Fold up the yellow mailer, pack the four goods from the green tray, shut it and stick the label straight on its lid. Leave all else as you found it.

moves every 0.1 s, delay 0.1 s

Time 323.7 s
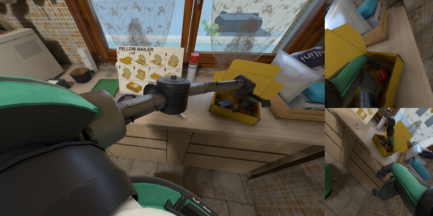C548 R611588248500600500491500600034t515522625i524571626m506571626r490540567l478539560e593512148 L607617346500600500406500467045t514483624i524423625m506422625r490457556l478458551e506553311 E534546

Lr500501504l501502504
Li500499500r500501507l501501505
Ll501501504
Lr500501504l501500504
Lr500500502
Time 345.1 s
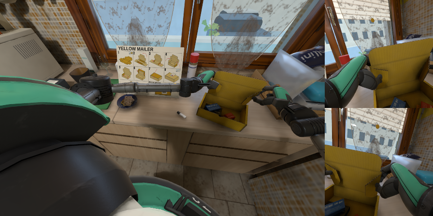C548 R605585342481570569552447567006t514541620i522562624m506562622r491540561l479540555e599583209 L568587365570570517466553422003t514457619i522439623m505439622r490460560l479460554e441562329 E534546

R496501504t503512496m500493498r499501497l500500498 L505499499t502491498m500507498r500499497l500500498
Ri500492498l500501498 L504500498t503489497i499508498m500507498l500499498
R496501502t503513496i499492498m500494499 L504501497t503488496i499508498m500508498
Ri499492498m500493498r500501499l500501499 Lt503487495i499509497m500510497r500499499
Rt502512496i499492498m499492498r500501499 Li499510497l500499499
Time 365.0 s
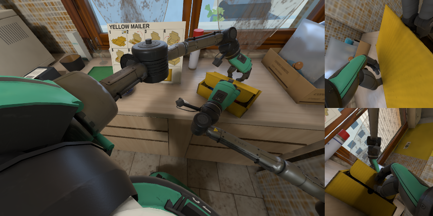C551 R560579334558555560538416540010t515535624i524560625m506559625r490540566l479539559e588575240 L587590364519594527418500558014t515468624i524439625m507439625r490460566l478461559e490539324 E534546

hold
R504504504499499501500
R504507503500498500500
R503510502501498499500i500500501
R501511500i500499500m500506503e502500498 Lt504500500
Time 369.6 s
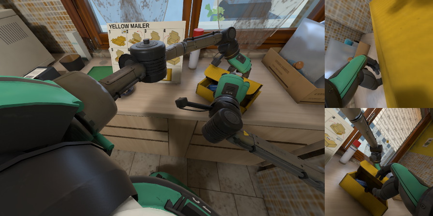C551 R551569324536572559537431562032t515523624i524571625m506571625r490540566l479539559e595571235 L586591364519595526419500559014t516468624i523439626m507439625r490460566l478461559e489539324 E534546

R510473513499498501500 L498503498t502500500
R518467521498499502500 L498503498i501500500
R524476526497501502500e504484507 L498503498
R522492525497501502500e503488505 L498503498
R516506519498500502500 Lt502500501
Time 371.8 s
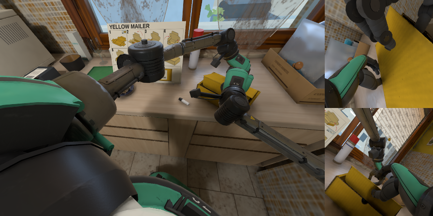C551 R563574338532575557538434565037t516519625i524571625m506571625r490540566l479539559e597569234 L586591363519595526419500558013t514467624i524438626m507439625r490460566l478461559e488540325 E534546

R503513503485498508500t497509499i500505500m500505500
R500514496486498507500t497508499
R497515491487498506500 Lt505502501
R495515489490499505500t496504499
R494513490492500504500t496502499
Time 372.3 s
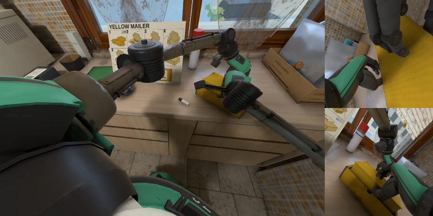C551 R561581336519591538542458580037t515524624i524576625m506576625r490540566l479539559e596569235 L585591363519595526419500559014t516468624i524439626m507439625r490460566l478461559e487540325 E534546

R494515492494500502500t498497499
R495514496497500501500t501493500e500502499
R497512498t502492501 Lt502500500i499500499
R499508499t502494501 Lt502500501
R500506499m500497500
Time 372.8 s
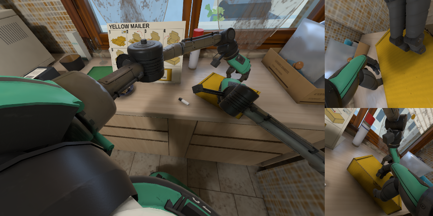C551 R558586333517593533544463582043t514520624i524577625m506578625r490540566l479539559e596570234 L585591363519595526419500559014t517469624i524439625m507439625r490460566l478461559e487540325 E534546

R500505500 Lt501500500
Rt501499500 Li500500501
R500505500498500501500m501495500
hold
Rm500494500 Lt501500500
R500501500 L502498502
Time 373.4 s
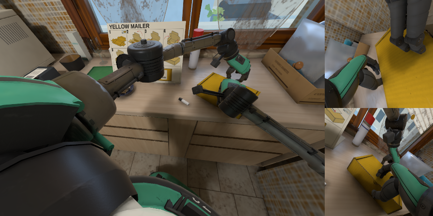C551 R559587333517593533543463582045t515517624i524577625m507579625r490540566l479539559e596570234 L585591363519595526419500559014t516468624i524439626m507439625r490460566l478461559e487540325 E534546

R500494501m500496500 L505491504
R504480498498498501500t500505500i500495500m500494500 L506475505t501499501
R511465492498496500500m500494500 L505457504t499500500i500499500m500499500
R519463485497494499500m500495500 L496457501500497498500t499506500i500494500m500494500
R525475479496491499500t500504500i500495500m500495500e524483476 L484472498499492497500t499508500i500492500m500492500e462488518
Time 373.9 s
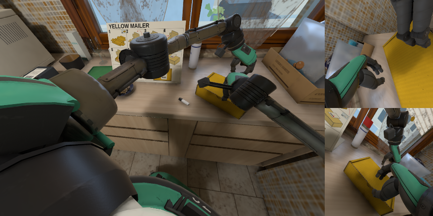C551 R562576329516594530539466585035t515522624i524572625m506571625r490540566l479539559e599566232 L587577364520595526419501558016t516469625i524438626m507437625r490460566l478461559e489534324 E534546

R530485477495489498500t500504500m500495500 L473487497498488495500t499507500e444494524
R536488474494488498500i500495500m500495500 L468490496496486493500
R540487471494487498500t500504500i500495500m500495500 L465490494496485492500
R543487467494486498500t500504500i500495500m500495500 L463488493496483492500
R544487466493486498500t500504500i500495500m500495500 L463487492496483493500
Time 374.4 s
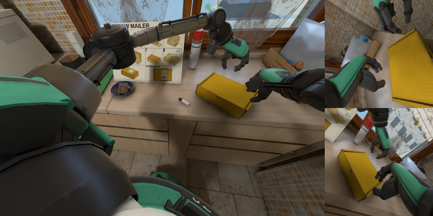C551 R580569315514596524518473595022t515527624i524565625m507564625r490540566l479539559e612558211 L571571362524593527407513536029t515476625i524431626m507431625r490460566l478461559e459531333 E534546

R544487466493486498500t500504500i499495500m500495500 L463488492495483493500
R543487468493486498500t500504500i499495500m500495500 L463489493495484492500
R543488468493485498500t500504500i500495500m500495500 L463489494496484492500e453491492
R541488469494486498500t499504500i500495500m500494500 L464488494496483493500
R528491479496491499500t499505500i500495500m500494500 L464487493496483493500
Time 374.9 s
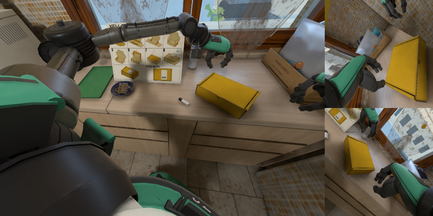C551 R601563298513598517492484598009t515533624i524557625m507556626r490540566l479539559e616547188 L553565360528592528404528506029t515476625i524431626m507431625r490460566l478461559e434527331 E534546

R512496491498496500500t500505500i500495500m500494500 L465488494496483492500
Rt500505500i500495500 L473493502496485490500
Rt500505500i500496500 L484498510497486488500
Rt500505500 L491501514498487487500
L493499514499487486500
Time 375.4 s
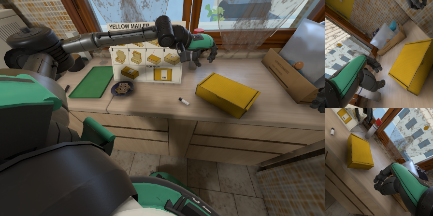C551 R604562296512598515489486598000t515539625i524551626m507550626r490540566l479539559e616546186 L541562362537587532413545480030t515476625i524431626m507431625r490460566l478461559e419530325 E534546

Rt501510496i499495498m499496497r500500499 L492499513499487486500
Rt502520492i497490496m499491495r500500497l500500498 L492499513500487486500
Rt503527487i496486494m498487492l501500497 L492500514500488486500
Rt502520491i497490496m499490495r500500497l501501497 L492500515499488486500
Rt501511495i498494497m499495497r500500497l501501497 L492500514499487486500
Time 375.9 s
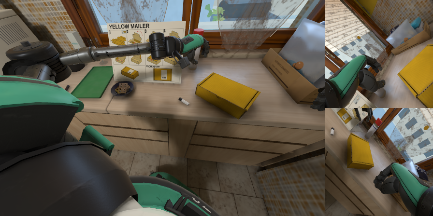C551 R604562296512598515489486598000t516544623i524549625m508549625r490540563l479539557e616546186 L538561369549577540432563462030t515476625i524431626m507431625r490460566l478461559e414537322 E534546

Rt500501499i500499499m498500500r500500497 L493500513499487487500
Rt500500499m498501500r500500497l500500498 L496499508500492491500
Ri500499500r500501498l500500498 L498499504
L500499501501499499500
Rl500501500
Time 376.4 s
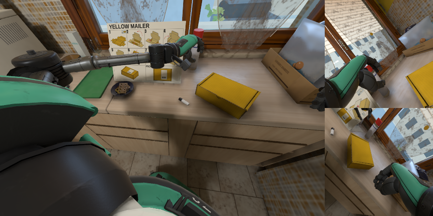C551 R604562296512598515489486598000t515542623i524551626m505550625r491541559l479540553e615546186 L536561373554571546446571454030t515476625i524431626m507431625r490460566l478461559e413540322 E534546

Rr499501501l500500501
Rm501499500
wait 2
R500500499
hold
R500500499i499498499m500499499
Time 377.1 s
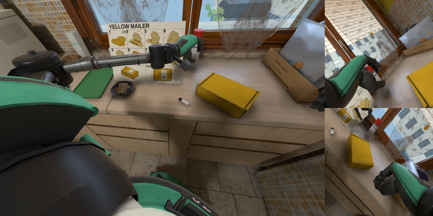C551 R604562296512598515489486598000t515541623i524550626m506550625r490541560l478540554e615546186 L536561373554571546446571454030t515476625i524431626m507431625r490460566l478461559e413540322 E534546

Rt501503500
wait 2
E506497
E528488
E561474
E596460
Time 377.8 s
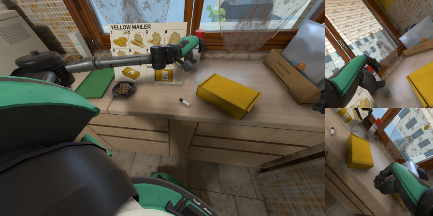C550 R607563290513598515494486599000t516542624i524551625m506550625r490541560l478540554e613546180 L543561371556571543444571457030t515476625i524431626m507431625r490460566l478461559e418541325 E537545

E621450
E629448
E618452
E589464
E553478
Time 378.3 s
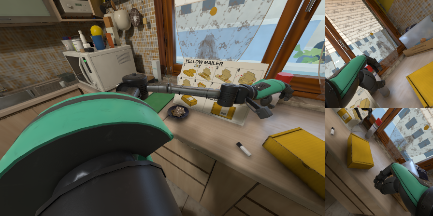C533 R622569218519598505549486586000t516542624i524551625m506550625r490541560l478540554e566552123 L613567321570571505429571495030t515476625i524431626m507431625r490460566l478461559e484547352 E570531

hold
hold
hold
hold
hold
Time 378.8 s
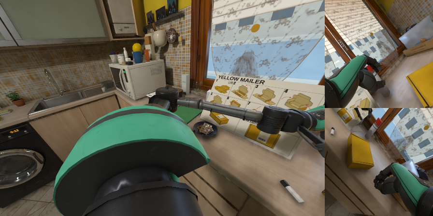C529 R620570202519598503560486579000t516542624i524551625m506550625r490541560l478540554e552554115 L624569305571571496429571504030t515476625i524431626m507431625r490460566l478461559e500548353 E578528

hold
E496501
E478504
E450509
E415514
E383519
E359523
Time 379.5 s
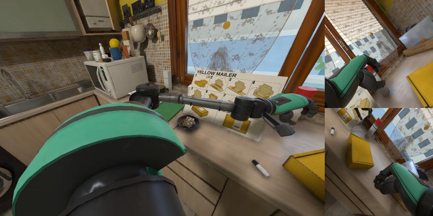C534 R622569236518598508536486592000t516542624i524551625m506550625r490541560l478540554e581552134 L598567336569571515431571485030t515476625i524431626m507431625r490460566l478461559e466547349 E562531

E345526
E343526
E352525
E373521
E403516
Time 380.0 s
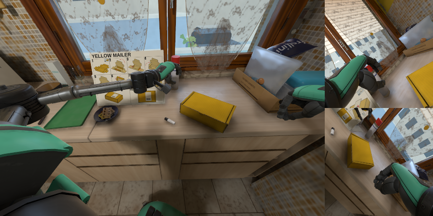C544 R582565321507598518462486592000t516542624i524551625m506550625r490541560l478540554e623548218 L495563376539571559461571441030t515476625i524431626m507431625r490460566l478461559e391543293 E518538

E440510
hold
hold
hold
hold
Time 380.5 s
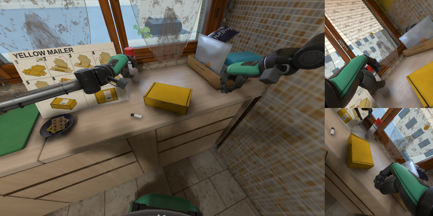C546 R561564336504598519444486582000t516542624i524551625m506550625r490541560l478540554e622548244 L465563372526571566474571434030t515476625i524431626m507431625r490460566l478461559e380542269 E506540

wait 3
B500502502
B499507506
B498514511
B496520515
L496500499500500499500 B495525520
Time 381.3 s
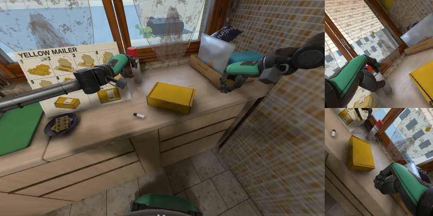C546 R561564336503598519444486582000t516542624i524551625m506550625r490541560l478540554e622548244 L464563372526571566474571434030t515476625i524431626m507431625r490460566l478461559e380542269 E506540

B494531525
B494536529
B493541533
B492545537
B490550540
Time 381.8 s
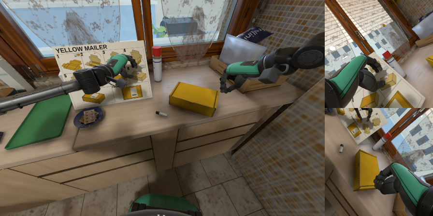C546 R561564336503598519444486582000t516542624i524551625m506550625r490541560l478540554e622548244 L464563372526571566474571434030t515476625i524431626m507431625r490460566l478461559e380542269 E506540

B490553543
B489556546
B489558548
B488561549
B488562550
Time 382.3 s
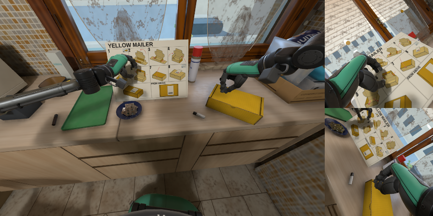C546 R561564336503598519444486582000t516542624i524551625m506550625r490541560l478540554e622548244 L464563372526571566474571434030t515476625i524431626m507431625r490460566l478461559e380542269 E506540

B487563551
B487562551
B487562550
B488561549
B488560548
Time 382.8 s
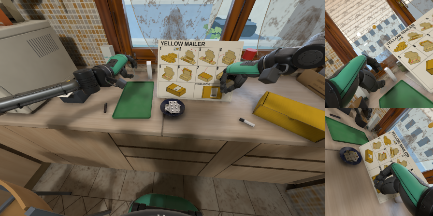C546 R561564336504598519444486582000t516542624i524551625m506550625r490541560l478540554e622548244 L465563372526571566474571434030t515476625i524431626m507431625r490460566l478461559e380542269 E506540

B489557547
B489554544
B490551542
R502500499 B491547538
B492543535
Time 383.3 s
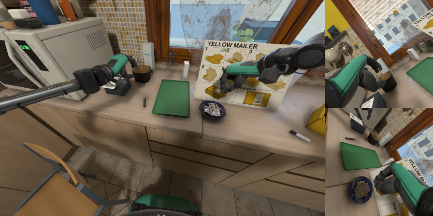C546 R561564336504598519444486582000t516542624i524551625m506550625r490541560l478540554e623548244 L465563372526571566474571434030t515476625i524431626m507431625r490460566l478461559e381542269 E506540

B493538531
B494533527
B496528522
B497522518
B497516513
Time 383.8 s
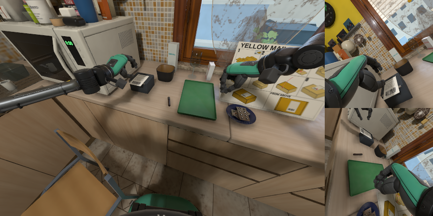C546 R561564336504598519444486582000t516542624i524551625m506550625r490541560l478540554e623548244 L465563372526571566474571434030t515476625i524431626m507431625r490460566l478461559e381542269 E506540

B498510508
hold
hold
hold
hold
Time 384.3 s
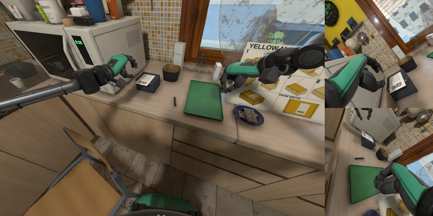C546 R561564336504598519444486582000t516542624i524551625m506550625r490541560l478540554e622548244 L465563372526571566474571434030t515476625i524431626m507431625r490460566l478461559e380542269 E506540

hold
L499502499501500500500
L500515498506500498500
L501529497511500496500
L501538496514500494500
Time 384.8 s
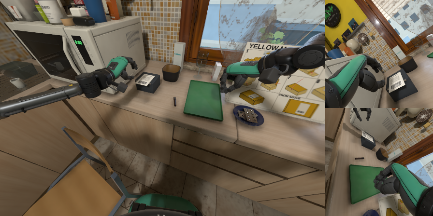C546 R561564336504598519444486582000t516542624i524551625m506550625r490541560l478540554e622548244 L465568372528565571476576439030t515476625i524431626m507431625r490460566l478461559e380546268 E506540

L501538498515501494500
L503538502513501494500
L504535507511501495500e514528508
L507525513507500497500
L508513518
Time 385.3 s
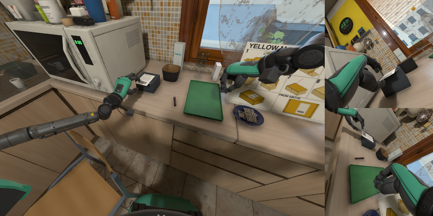C546 R561564336504598519444486582000t516542624i524551625m506550625r490541560l478540554e622548244 L466585374533547582483588456030t515476625i524431626m507431625r490460566l478461559e385560270 E506540

L508504519
L506501516
L504500510
hold
hold
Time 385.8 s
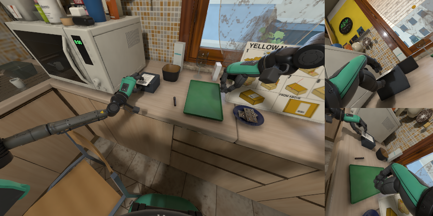C546 R561564336504598519444486582000t516542624i524551625m506550625r490541560l478540554e622548244 L469586381533547582483588456030t515476625i524431626m507431625r490460566l478461559e390564274 E506540

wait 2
L500501500
L500502500t500495500i500504500m500503500
Lt500493500i500506500m500505500
Li500506500m500505500
L500500499t500494500i500506500m500505500
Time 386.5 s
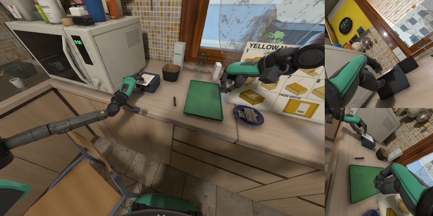C546 R561564336504598519444486582000t516542624i524551625m506550625r490541560l478540554e622548244 L469587381533547582483588456021t515471625i524435626m507434625r490460566l478461559e390564274 E506540

Lt500495500i500506500m500505500
Lt500495500i500506500m500505500
Lt500495500i500507500m500505500
Lt500495500i500507500m500505500
Lt500495500i500507500m500505500
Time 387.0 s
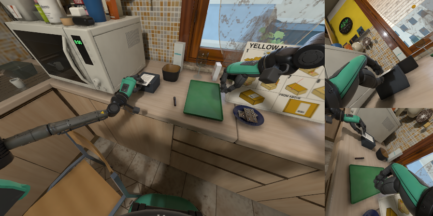C546 R561564336504598519444486582000t516542624i524551625m506550625r490541560l478540554e622548244 L469587380533547582483588456006t515464625i524444626m507442625r490460566l478461559e390564274 E506540

Lt500494500m500506500
Lt500499499i500502499m500506500
L500500501t500494498i499505498m500501499
Lt501489496i498507497m499502497r500500498l501500498
Lt501484494i498508497m499502497r500500497
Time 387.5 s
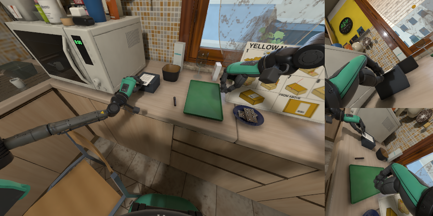C546 R561564336504598519444486582000t516542624i524551625m506550625r490541560l478540554e622548244 L469587381533547582483588456000t515462625i524448626m507447625r490460566l478461559e390564274 E506540

L500499500t501486495l501499497
L500495500m500503499r500500497
L500488501t501489496r500500497l501500498
L501478502i497509497l500500498
L501470503r500500497l500500498
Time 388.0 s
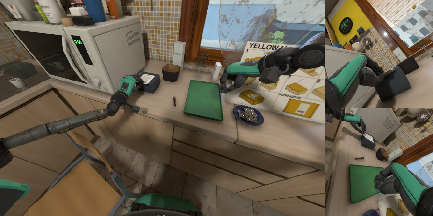C546 R561564336504598519444486582000t516542624i524551625m506550625r490541560l478540554e622548244 L469584381533547582483588456000t515459624i524449626m506447625r490460561l479460556e389562274 E506540

L502464503i498507498m499504498l500500498e496485504
L502462503e496483504
L500461499r500499497l500499498e494482501
L499464493
L509474482500501500500
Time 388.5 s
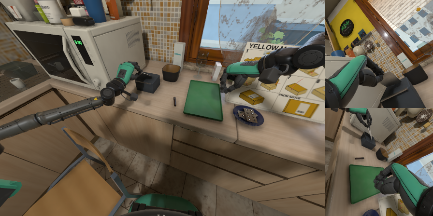C546 R561564336504598519444486582000t516542624i524551625m506550625r490541560l478540554e622548244 L470566382533547582483588456000t515459624i524450626m506446625r490459558l479460553e386555275 E506540

L521484473m500504498r500499499l500499499
L528491469500502500500
L529492469
L529492469500502500500r499499499l500500499
L527492470e504499506
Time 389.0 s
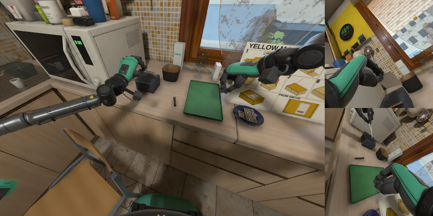C546 R561564336504598519444486582000t516542624i524551625m506550625r490541560l478540554e622548244 L481559368535547581482588457000t515459624i524450626m506446625r490458556l478458551e386554275 E506540

L518495481
L507498492500501500500
hold
hold
hold
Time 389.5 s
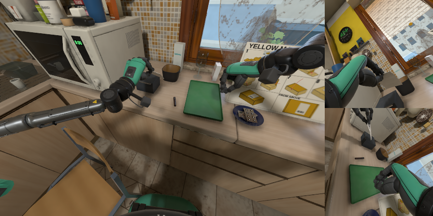C546 R561564336504598519444486582000t516542624i524551625m506550625r490541560l478540554e622548244 L487557361536547581481588457000t515459624i524450626m506446625r490458556l478458551e387554276 E506540

L500499500
hold
B501496496
B501488489
B502478480
L505499500500500501500 B503469472
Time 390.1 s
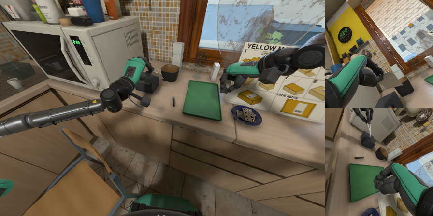C546 R561564336504598519444486582000t516542624i524551625m506550625r490541560l478540554e625548243 L487557361536547581482588457000t515459624i524450626m506446625r490458556l478458551e390553277 E506540

L506499499 B504460463
B504452456
B505446450
B505440445
B505435440
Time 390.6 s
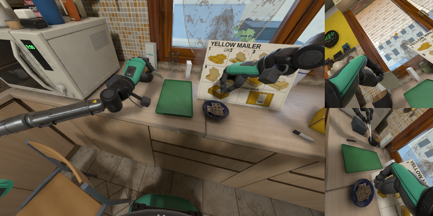C546 R561564336504598519444486582000t516542624i524551625m506550625r490541560l478540554e626548242 L487557361536547580481588457000t515459624i524450626m506446625r490458556l478458551e392553278 E506540

B505431437
B505430435
B505429435
B505430436
B505432437
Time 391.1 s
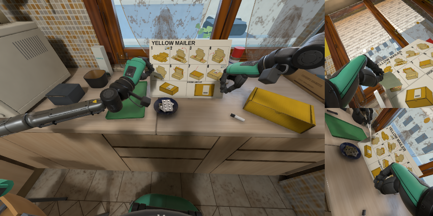C546 R561564336503598519444486582000t516542624i524551625m506550625r490541560l478540554e626548241 L487557361536547580481588457000t515459624i524450626m506446625r490458556l478458551e392553278 E506540

B505435440
B505439444
B504445450
B504453456
Li498507497r500499500 B504460463
